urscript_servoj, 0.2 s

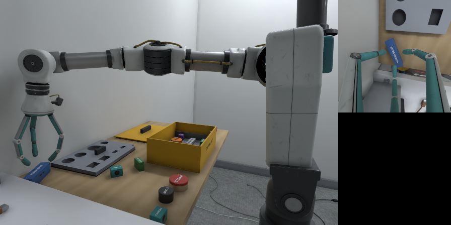R joints 100 -11 -108 30 -74 79 60, 704 165 74, 11 2 -99, -94 34 -9, 56, tips 0 -35 199, 30 17 200, -30 17 199. Torso joints 284. Base. Camera 78 539 343, 42 -89 -19, -90 -43 2
servoj([1.7451, -0.1988, -1.8873, 0.5238, -1.2961, 1.3763, 1.0486])
rq_move(173)
set_thumb([0.000, -0.035, 0.199])
set_index([0.030, 0.017, 0.200])
set_middle([-0.030, 0.017, 0.199])
set_torso([0.284])
set_base([0.000, 0.000, 0.0000])

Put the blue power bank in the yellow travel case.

servoj([1.7307, -0.2289, -1.8919, 0.4705, -1.3000, 1.3674, 1.0315])
set_index([0.029, 0.017, 0.200])
set_base([0.000, 0.000, 0.0003])
